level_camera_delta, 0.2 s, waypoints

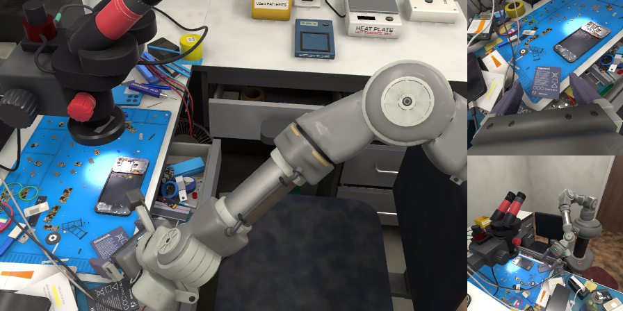R -194 690 467, -61 63 49, 63 0 78, 93. Camera 727, 0 71 71, 100 0 0

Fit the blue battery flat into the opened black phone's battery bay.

R505499507500460502501
